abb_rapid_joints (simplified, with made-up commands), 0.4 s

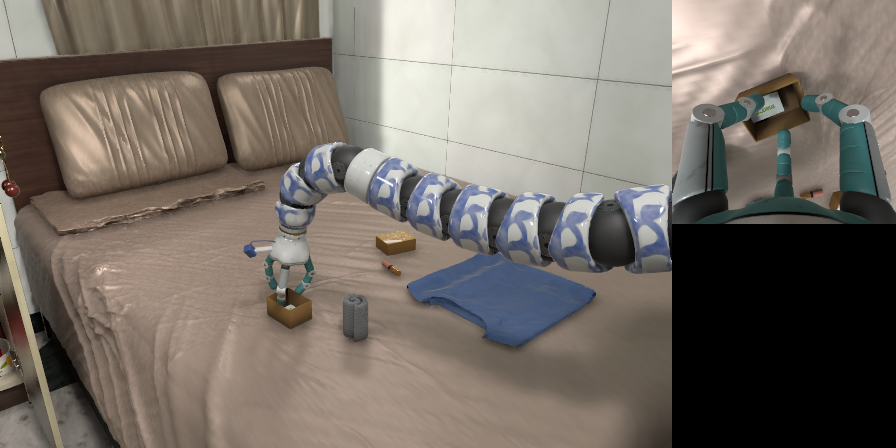R joints -30 25 17 7 9 -31 61, 970 -116 66, 21 0 -98, 47 -88 10, 49, tips 0 -34 147, 27 15 146, -29 17 147. Torso joints 295. Camera 241 713 668, 53 -76 -38, -82 -57 -2
MoveAbsJ [-30.3,24.6,17.3,7.2,9.3,-31.1,60.8], v10, fine, tool0;
g_MoveTo 49.4;
Set_thumb [0.0,-33.7,146.5];
Set_index [26.7,15.3,146.0];
Set_middle [-29.0,17.0,146.7];
Set_torso [295.2];

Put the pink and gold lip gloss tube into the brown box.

MoveAbsJ [-30.1,24.5,17.6,7.6,9.8,-31.6,60.0], v10, fine, tool0;
g_MoveTo 50.5;
Set_thumb [0.0,-33.6,146.6];
Set_index [28.3,16.9,146.2];
Set_middle [-28.6,17.0,146.7];
